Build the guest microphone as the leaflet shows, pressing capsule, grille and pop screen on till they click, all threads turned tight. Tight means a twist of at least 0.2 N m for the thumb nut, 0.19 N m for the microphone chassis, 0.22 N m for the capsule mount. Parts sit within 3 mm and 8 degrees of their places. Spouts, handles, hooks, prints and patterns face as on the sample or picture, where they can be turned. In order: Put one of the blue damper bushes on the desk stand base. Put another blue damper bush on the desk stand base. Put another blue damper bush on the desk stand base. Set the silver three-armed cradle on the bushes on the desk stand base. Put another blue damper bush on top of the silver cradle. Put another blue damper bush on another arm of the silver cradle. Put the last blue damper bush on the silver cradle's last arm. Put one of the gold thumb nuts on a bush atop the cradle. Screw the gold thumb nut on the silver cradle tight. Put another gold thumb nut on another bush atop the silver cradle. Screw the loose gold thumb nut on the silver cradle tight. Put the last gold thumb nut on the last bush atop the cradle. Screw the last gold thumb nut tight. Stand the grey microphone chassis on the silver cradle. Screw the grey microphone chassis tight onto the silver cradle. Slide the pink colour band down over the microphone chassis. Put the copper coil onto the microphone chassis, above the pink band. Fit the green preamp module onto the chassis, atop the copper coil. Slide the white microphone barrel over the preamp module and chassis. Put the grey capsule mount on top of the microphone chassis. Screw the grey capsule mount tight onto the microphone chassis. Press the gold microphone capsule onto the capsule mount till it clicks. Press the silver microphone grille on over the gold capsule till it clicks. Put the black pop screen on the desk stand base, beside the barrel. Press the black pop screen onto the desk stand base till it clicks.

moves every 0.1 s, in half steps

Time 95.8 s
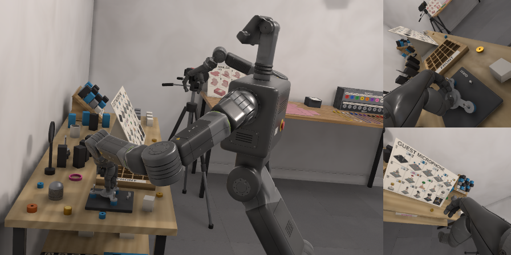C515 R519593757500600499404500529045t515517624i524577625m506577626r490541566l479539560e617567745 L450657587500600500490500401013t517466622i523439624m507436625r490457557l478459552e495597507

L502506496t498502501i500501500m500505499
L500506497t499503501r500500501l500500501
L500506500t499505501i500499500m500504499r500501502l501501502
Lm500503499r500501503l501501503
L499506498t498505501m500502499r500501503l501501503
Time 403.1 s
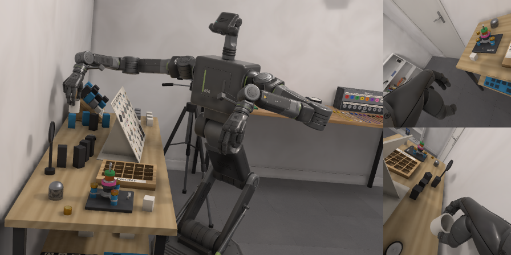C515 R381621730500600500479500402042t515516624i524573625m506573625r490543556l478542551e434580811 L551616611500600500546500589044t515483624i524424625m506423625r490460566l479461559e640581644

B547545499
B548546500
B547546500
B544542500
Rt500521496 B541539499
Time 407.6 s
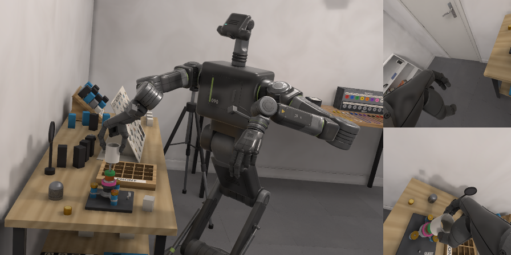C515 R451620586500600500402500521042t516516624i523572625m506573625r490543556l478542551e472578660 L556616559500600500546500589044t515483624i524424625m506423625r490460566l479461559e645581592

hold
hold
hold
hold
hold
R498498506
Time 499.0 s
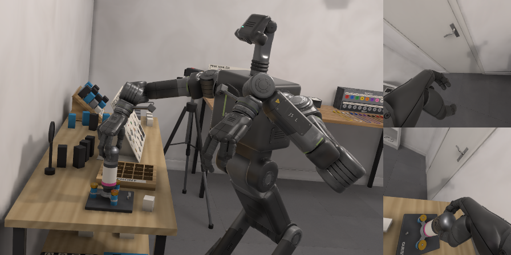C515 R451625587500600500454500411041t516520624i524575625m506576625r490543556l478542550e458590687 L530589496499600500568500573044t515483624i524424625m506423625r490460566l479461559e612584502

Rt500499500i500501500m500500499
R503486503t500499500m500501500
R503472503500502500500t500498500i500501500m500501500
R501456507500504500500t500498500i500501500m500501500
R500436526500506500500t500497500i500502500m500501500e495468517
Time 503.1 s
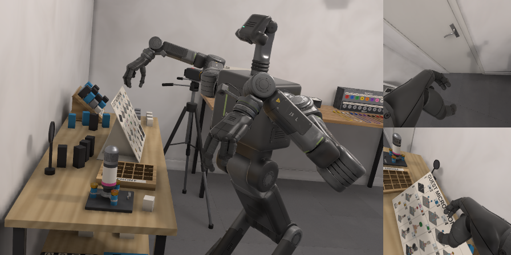C515 R448593744500600500421500438048t515515624i524578625m506578625r490540566l479539560e540559753 L530589496499600500568501573044t515483624i524424625m506423625r490460566l479461559e611584502

hold
hold
B500498497
B498493486
B495485469
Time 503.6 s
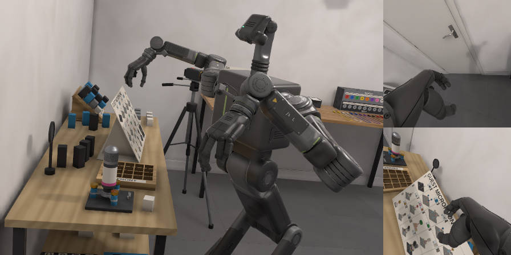C515 R451593747500600500420500440048t515515624i524578625m506578625r490540566l479539560e541559754 L526589498499600500570500572044t515483624i524424625m506423625r490460566l479461559e609584503

R497502503 B491478452
R497504508500500500500 B489471440
B488468432
B487466429
B487468431
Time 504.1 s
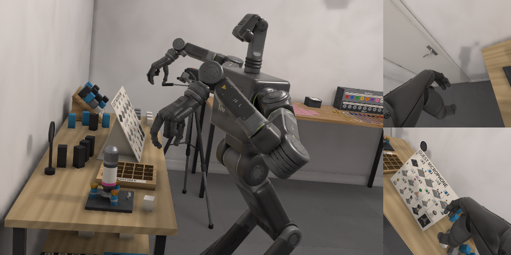C515 R477594789500600500408500460048t515515624i524578625m506578625r490540566l479539560e566559773 L493589530499600500584500554044t515483624i524424625m506423625r490460566l479461559e578584512

B489471440
B492477452
B494484466
B497493483
B500495489
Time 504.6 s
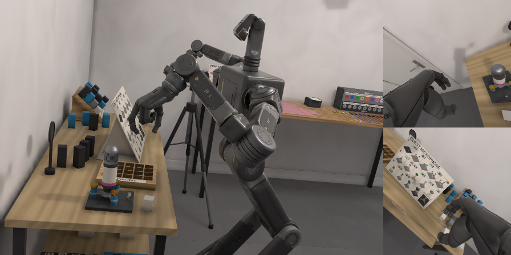C515 R497594810500600500404499473048t515515624i524578625m506578625r490540566l479539560e586559783 L479588550499600500591501542044t515483624i524424625m506423625r490460566l479461559e557584524

B501491481
B501482464
R496504508 B501474448
B501467436
B501465431
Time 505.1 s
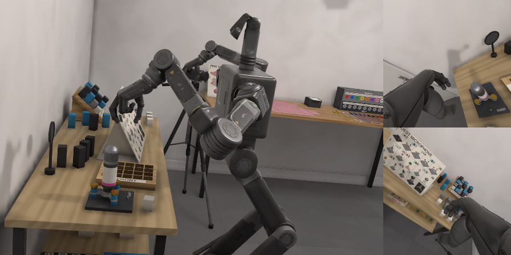C515 R520593830500600500401500489048t515515624i524578625m506578625r490540566l479539560e600559789 L459589577499600500596501526044t515483624i524424625m506423625r490460566l479461559e535584537

B501464430
B501467435
B501472442
B500479456
B500486472
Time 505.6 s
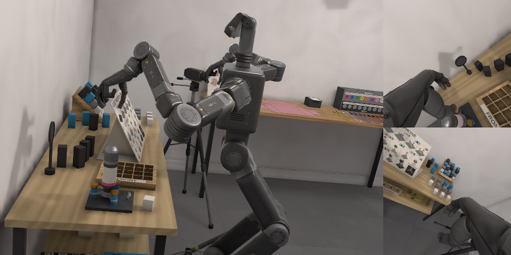C515 R553594851500600500400500510048t515515624i524578625m506578625r490540566l479539560e625559793 L442589616500600500600500506044t515483624i524424625m506423625r490460566l479461559e506584562

hold
hold
hold
hold
hold
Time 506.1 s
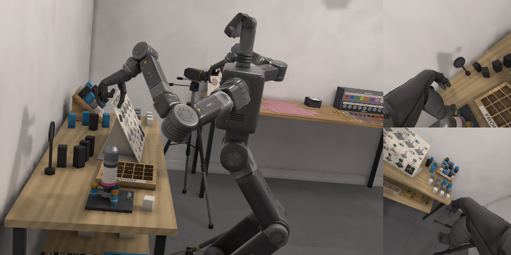C515 R554593851500600500401500511048t515515624i524578625m506578625r490540566l479539560e627559794 L441589616500600501600500505044t515483624i524424625m506423625r490460566l479461559e504584564

hold
hold
hold
hold
L495502498500498500500i499499500
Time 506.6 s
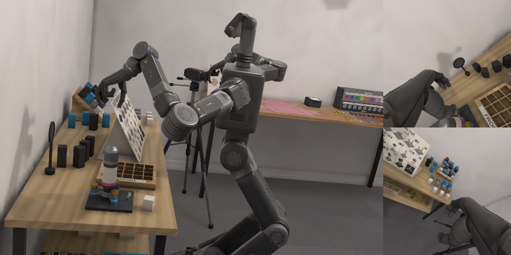C515 R555593851500600500401500511048t515515624i524578625m506578625r490540566l479539560e627559794 L441589617499600500600501505044t515483624i524424625m506423625r490460566l479461559e504584565

L487512501504492500500t500506500i499494500m500494500
L477526503506482500500t500511500i500488500m500488500
L459548506511470500500t500516500i500484500m500484500
L443566508514460503500t500517500i500483500m500483500
L433578510515456505500t500517499i500486500m500483500
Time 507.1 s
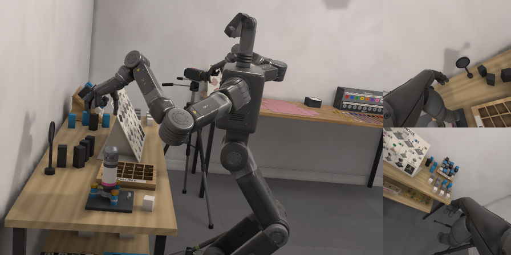C515 R555593851500600500401500511048t515515624i524578625m506578625r490540566l479539560e627559794 L434597619498600507597500525079t515500625i524405626m506406626r490460566l479461559e501589568

L429584512516454507500t500512498i500491499m500488500
L427586512514454507500i500494499
L427588512515454509500t500503499
L427588512513456510500
L428588514513456510500
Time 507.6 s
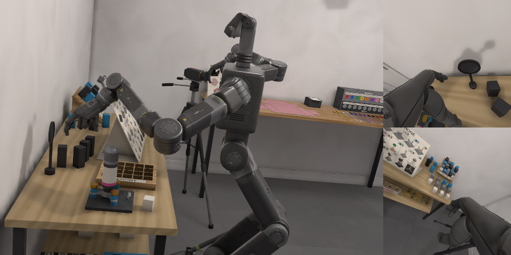C515 R555593851500600500401500511048t515515624i524578625m506578625r490540566l479539560e627559794 L414622623485597518577500564096t515512623i524396625m506394626r490460566l479461559e496601579

L428588514512454513500e477538561
L428588514512454513500e475536566
L430586514510456513500e476532573
L436582513508456514500e477530576
L453566511505464513500e482520566
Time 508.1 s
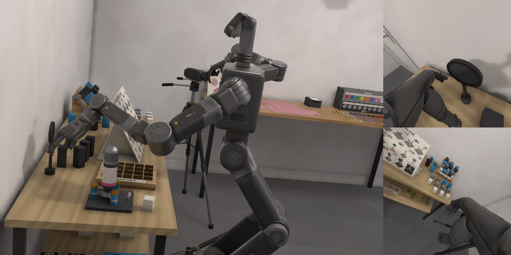C515 R554593852500600500401500511048t515515624i524578625m506578625r490540566l479539560e627559794 L396643627468593517546500589096t515513623i524396625m506394626r490460566l479461559e490610597

L469550508504472509500e487514548
L480532504502484506500
L487522501
L493510499
hold
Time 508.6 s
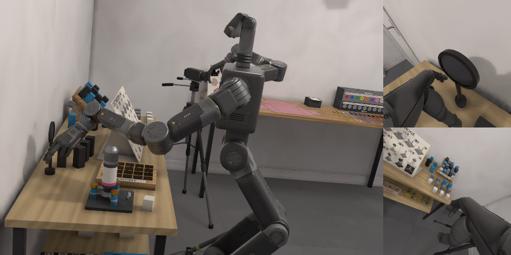C515 R555593851500600500401500511048t515515624i524578625m506578625r490540566l479539560e627559794 L392650628463592515538500593096t515513623i524396625m506394626r490460566l479461559e488612605

hold
hold
hold
hold
L497502497
hold
hold
hold
hold
L497500499
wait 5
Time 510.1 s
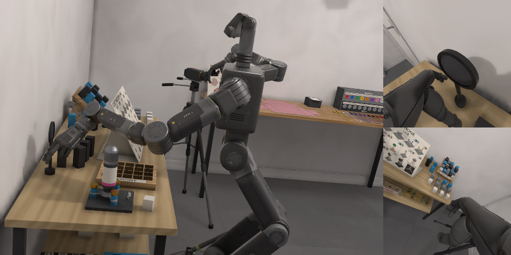C515 R554593851500600500401500511048t515515624i524578625m506578625r490540566l479539560e627559794 L392650628463592515538500593096t515513623i524396625m506394626r490460566l479461559e488612605

L502492499500496500500
L504488498500492500500
L500494500500492500500
L496508502500492500500
L496510500
